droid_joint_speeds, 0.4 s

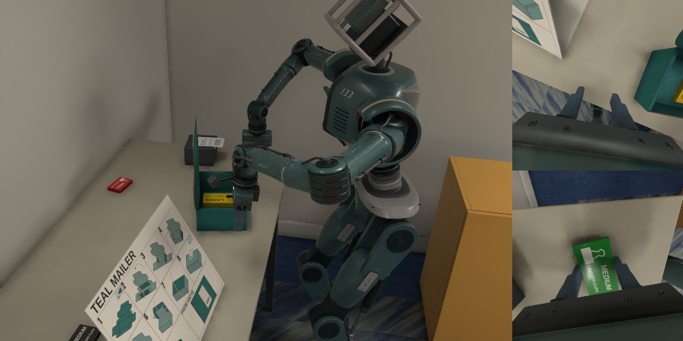R joints 87 76 -124 115 72 -58 140, 328 -362 14, -1 0 -100, -100 8 1, 55. L joints 93 54 -105 115 81 -74 62, 429 217 137, 11 -1 -99, -1 -100 1, 48. Torso joints 429. Base. Camera 499 1432 986, -8 -87 -49, -100 8 3

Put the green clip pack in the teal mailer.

[0.28, 0.25, 0.24, 0.27, 0.22, -0.47, -0.13, 0.57, 0.00, 0.00, 0.00, 0.00, 0.00, 0.00, 0.00, 0.56, 0.000, 0.000, 0.000, 0.000]
